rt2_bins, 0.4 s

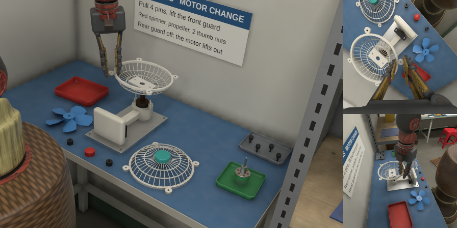R 497 173 988, 7 -5 -100, -83 55 -9, 21. Base. Camera -216 -705 1565, 63 56 -54, 70 -71 9

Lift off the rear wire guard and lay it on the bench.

0 151 82 132 127 126 127 254 128 128 128
